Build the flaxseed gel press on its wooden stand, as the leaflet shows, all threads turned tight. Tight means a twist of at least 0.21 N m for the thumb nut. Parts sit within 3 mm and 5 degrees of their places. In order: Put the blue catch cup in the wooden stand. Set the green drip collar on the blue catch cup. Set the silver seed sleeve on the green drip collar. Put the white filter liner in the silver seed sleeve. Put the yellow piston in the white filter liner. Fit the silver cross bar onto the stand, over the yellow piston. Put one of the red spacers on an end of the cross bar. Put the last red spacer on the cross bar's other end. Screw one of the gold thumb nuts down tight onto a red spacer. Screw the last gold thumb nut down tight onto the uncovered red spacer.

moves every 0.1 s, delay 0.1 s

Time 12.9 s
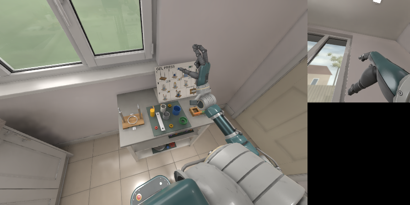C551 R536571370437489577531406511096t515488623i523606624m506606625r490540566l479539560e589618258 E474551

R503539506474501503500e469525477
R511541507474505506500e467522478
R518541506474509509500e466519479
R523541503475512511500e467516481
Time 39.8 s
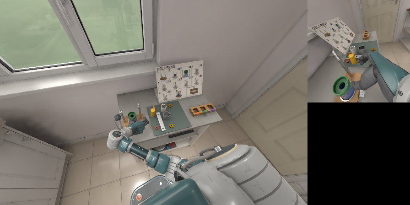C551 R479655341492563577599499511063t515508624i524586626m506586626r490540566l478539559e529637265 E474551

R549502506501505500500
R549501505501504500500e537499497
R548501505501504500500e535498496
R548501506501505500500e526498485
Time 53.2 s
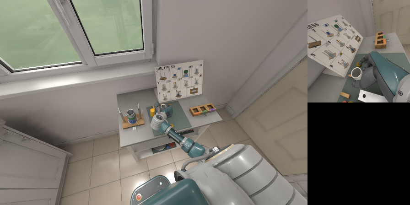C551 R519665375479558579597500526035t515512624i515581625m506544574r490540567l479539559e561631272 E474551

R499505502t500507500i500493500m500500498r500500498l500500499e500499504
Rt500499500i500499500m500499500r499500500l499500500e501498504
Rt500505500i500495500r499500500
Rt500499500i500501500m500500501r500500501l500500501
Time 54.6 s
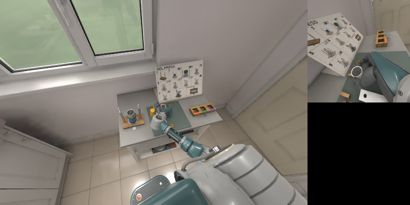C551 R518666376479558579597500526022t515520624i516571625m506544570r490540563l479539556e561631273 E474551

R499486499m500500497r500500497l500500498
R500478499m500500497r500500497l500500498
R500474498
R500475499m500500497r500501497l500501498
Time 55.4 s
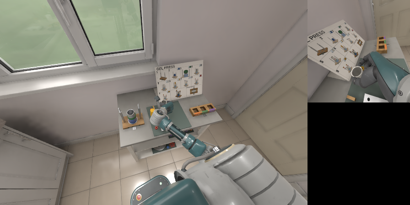C551 R518652376479558579597500526023t515520624i515571625m506544563r490541557l478541551e563630275 E474551

hold
Rr500501499l500501499
hold
R499499498
R492496492
R484491485
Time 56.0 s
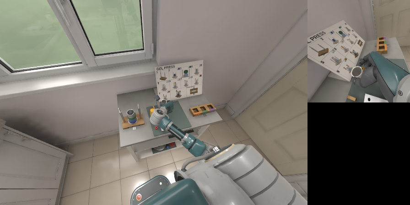C551 R518651375479558579597500526023t515520624i515571625m506545563r490542556l478542551e562630275 E474551

R475485478
R469481473501501500500e482507496
R465480470e479507497
R464479469e475507496
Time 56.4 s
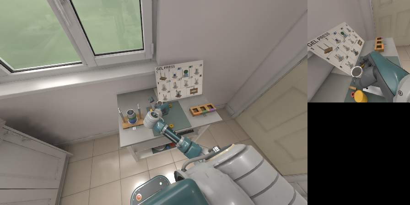C551 R505644364480557580597500525023t515520624i515571625m506545563r490542556l478542551e555633273 E474551

R464479469e469508491
R464479469
R464480469500501500500e463507487
R464480470e462505488
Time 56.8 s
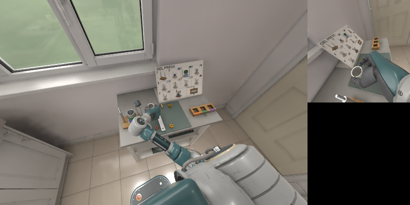C551 R491636352480557580597500525023t515520624i515571625m506545563r490542556l478542551e540637268 E474551

R462481472e463502493
R462483476e464499497
R463491487501501500500e466497502
R465499500e472495512
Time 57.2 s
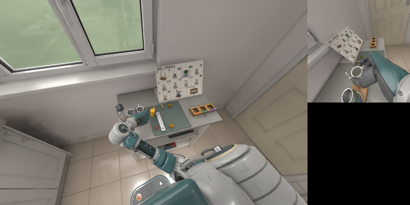C551 R473628341481557580597500523023t515520624i515571625m506545563r490542556l478542551e524636267 E474551

R471507511e480493520
R477511517e486493521
R483513519500500500500e490493520
R487512518e492493517
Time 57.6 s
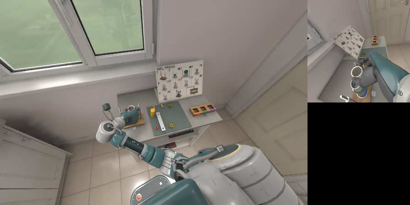C551 R463632347482557580597499522023t515520624i515571625m506545563r490542556l478542551e517633275 E474551

R491508513e495495513
R495504507e498496510
R498502502e500498506
hold
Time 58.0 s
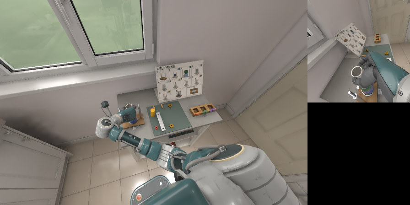C551 R460635352482557580597499522023t515520624i515571625m506545563r490542556l478542551e516632279 E474551

hold
hold
hold
R500502497
R500506496
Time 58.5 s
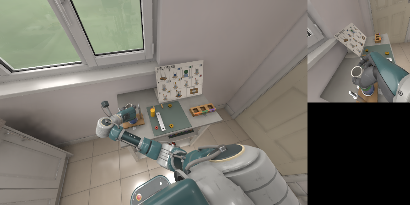C551 R460636352482557580597499523023t515520624i515571625m506545563r490542556l478542551e516632279 E474551

R500508497
R500509498
R500514499
R500518499
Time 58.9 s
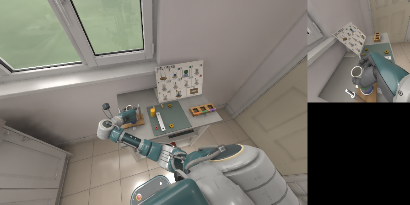C551 R460641352482557580597499523023t515520624i515571625m506545563r490542556l478542551e517633277 E474551

R499518499
R499516499
R500512499
R500507498t500510498i501491498r500501500
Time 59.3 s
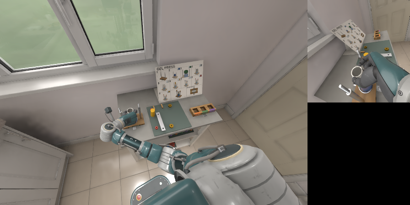C551 R460648352482557580597499523023t515520624i515571625m506545563r490542556l478542551e518633275 E474551

R500503498t500504500i500497500r500501500
Rt500499500i500501500r500499500
Rt500499500i500501500r500499500
Rt500498500i500501500
Rt500498500i500502500
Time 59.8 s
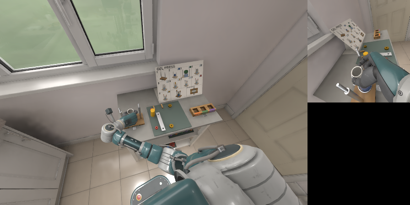C551 R460649352482557580597499523027t515518625i515574625m506545563r490542556l478542550e518633275 E474551

Rt500495500i500505500m500500502r500500501l500499501
Rt500496500m500499506r500498503l501497503
Rm500500506r500499506l500499504
Rm500500506l500499503
Rm500500505r500500503l501499505
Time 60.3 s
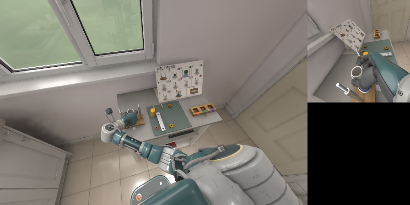C551 R460649352482557580597499523032t515514625i515578625m506544569r490540561l478540554e518633275 E474551

Ri500501500m500499504r500500502l501499504
Rt500501500m500499503r500500502l501500504
Rr500500502l500500502
Rm500500501r500500502
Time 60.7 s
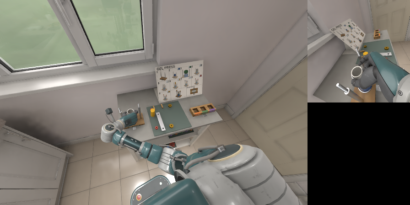C551 R460649352482557580597499523032t515514625i515579625m506543574r490540565l479539559e518633275 E474551

R500499497r500500502
R502494489
R505489480e507503495
R514487476500500500500e515505493
R524488479e523506491
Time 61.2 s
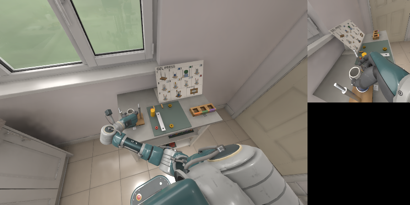C551 R462646346482557580597499523032t515514625i515579625m506543574r490540566l479539559e522635273 E474551

R536497493499500500500e534505494
R545506509499499500500e542502498
R549511517t500505499i501495500m500500499e546500500
R548511517500499500500t500501500i500498500m500501500e541499493
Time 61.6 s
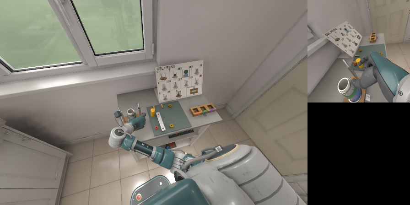C551 R481646347481558579597500524030t515515625i515578625m506543574r490541566l479539559e539636271 E474551

R542513518499499500500t500505500i500495500m500500499e528501480
R535515518t500499500i500501500m500500501e518501480
R524517518500500500500e513499493
R514517518500500500500
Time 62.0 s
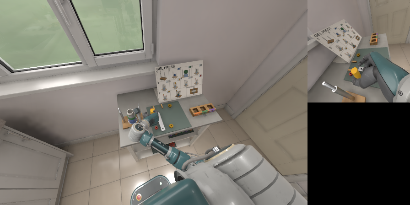C551 R496652354479559578597500525027t515518624i515576625m506543574r490541566l479539559e548636266 E474551

R505514514i500501500
R500508507
hold
R499500499500499500500
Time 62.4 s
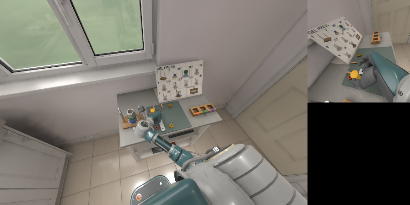C551 R498657359479559578597500525029t515516624i515577625m506543575r490541566l479539559e549636267 E474551

hold
hold
hold
R498504504
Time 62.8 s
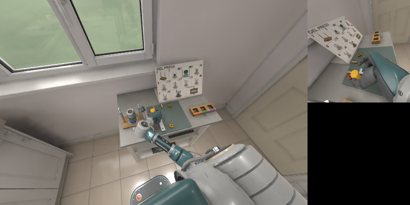C551 R498657360479559578597501526029t515516624i515577625m506543575r490541566l479539559e549636267 E474551

R496510509
R496513509
R497512506t500503500i500497500
R498508504m500500499
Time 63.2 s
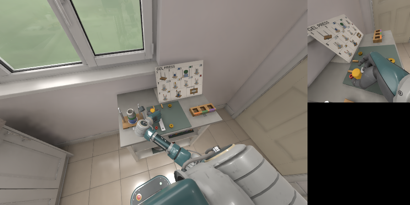C551 R497662363479559578597500526029t515516624i515577625m506543575r490541566l479539559e546636269 E474551

R499505502t501509499i501491499m500500498r500500499l500500499
Rt500501500i500499500m500500499r500499500l500500501
Rt500507499i500493499r500500499l500500499
Rt501510498i501490498m500500497r500500497l501500497
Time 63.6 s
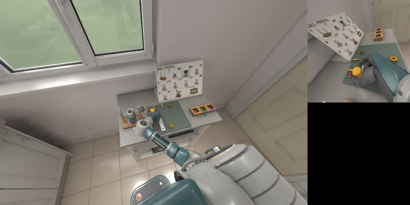C551 R497664364479559578597501526021t515522624i515572625m506543573r490540565l478539559e546636269 E474551

Rt501517496i502484496l501501497
R499500499t501517496i502483496m500500497r500500497l501501497
Rm500500497r500500497l501501498
R500499499t501517496i502483496m500500497l500500498
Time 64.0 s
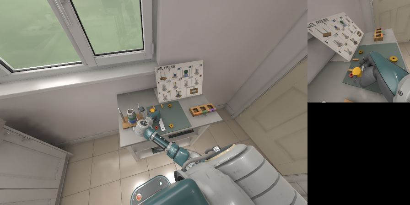C551 R497664364479559578597501526016t515525624i516568625m506543570r490540562l479540556e546636269 E474551

R500493499t501518495i502483495m500500497r500500497l500500498
R500486499m500500497l500500498
R499478499m500500497r500501497l500501498e502499504
R500474498e502499506
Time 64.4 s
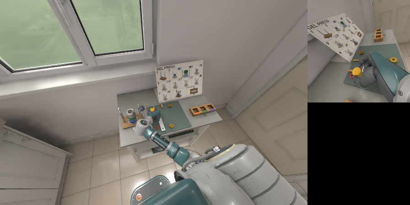C551 R497660364479559578597501526015t515525624i515568625m506544566r490540559l479540553e546636270 E474551

R500475499m500501498l500501498e501499505
R500479499r499501499e499499504
R499486499e499499503
R499492499
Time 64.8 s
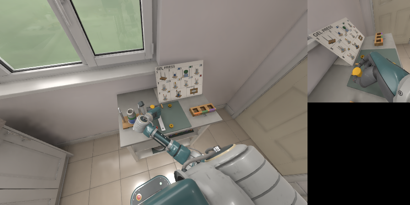C551 R497650364479559578597501526016t515525624i515568625m506544564r490542557l478541551e546635271 E474551

R499496499m500501499r500501499l500501500
R500498499
hold
hold
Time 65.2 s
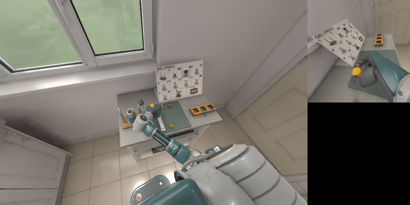C551 R497649364479559578597501526016t515525624i515568625m506545563r490542556l478542551e546635271 E474551

R492492491
R484485482
R477478472
R472473467501500500500e480503494
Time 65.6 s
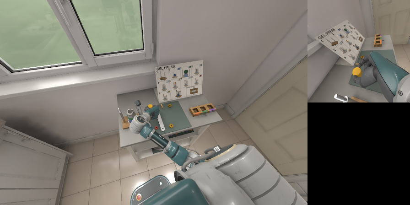C551 R489642356479559578597501526016t515525624i515568625m506546563r490542556l478542551e542636269 E474551

R469471464e476502496
R468471465e472502496
R465472471e466500498
R463476480e463497502
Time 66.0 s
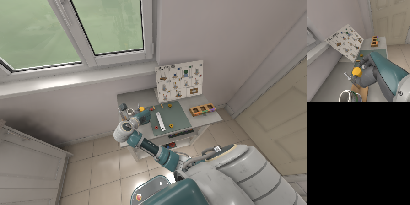C551 R477631343479558578597501526016t515525624i515568625m506546563r490542556l478542551e530637267 E474551

R465485496e466494508
R469494511501500500500e473492517
R474501520e481491524
R480504522e487491524
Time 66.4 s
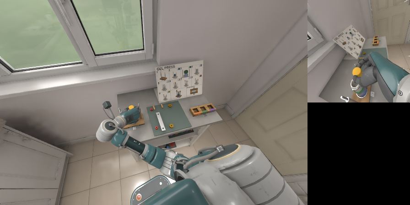C551 R464628347479558579597500525016t515525624i515568625m506546563r490542556l478542551e518634274 E474551

R488504516e493493518
R494502509e498496513
R498501503e500498507
R499500500
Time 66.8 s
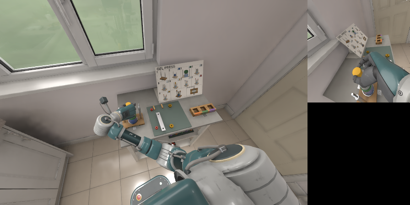C551 R460629352479558579597500526016t515525624i515568625m506546563r490542556l478542551e516631280 E474551

hold
hold
hold
R500503498
R500507498
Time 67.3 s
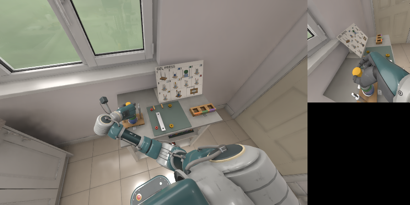C551 R460630352479558579597501526016t515525624i515568625m506546563r490542556l478542551e516632279 E474551

R500510498
R500511498
R500516499
R499521499
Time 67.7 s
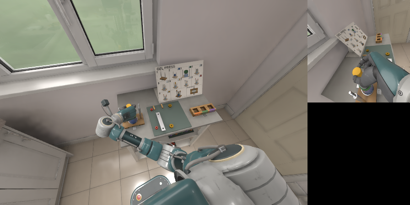C551 R460635352479558579597501526016t515525624i515568625m506546563r490542556l478542551e517633278 E474551

R499522499
R500520498e504501498
R500514498
R500509499t502513497i502487497
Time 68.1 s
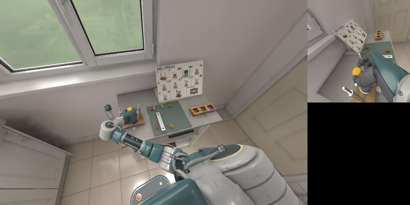C551 R460644352479558579597500526016t515525624i515568625m506546563r490542556l478542551e519633276 E474551

R499504499t501505499i501496499
Rt500499500i500501500
Ri500501500
Rt500498500i500501500
Rt500498500i500502500
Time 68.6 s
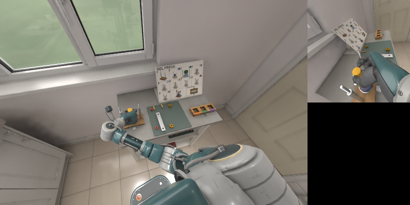C551 R460645352479558579597500526020t515523624i515571625m506546563r490542556l478542551e519633276 E474551

Rt500497500i500503500
hold
Rt500497500i500502500m500499505r500500503l501498502
Ri500502500m500498507r500499504l500499503
R500499497m500498507r500498507l501498506
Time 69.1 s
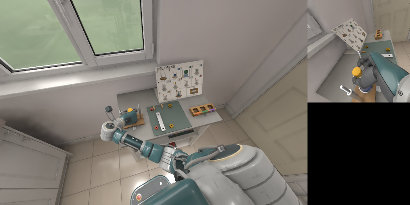C551 R460645352479558579597500526024t515520624i515574625m506544567r490542559l478541553e519633276 E474551

R502494489m500500506r500500504l500499503
R505489481m500500505r500500503l501498503
R506487476r500500502l500499503
R506487476
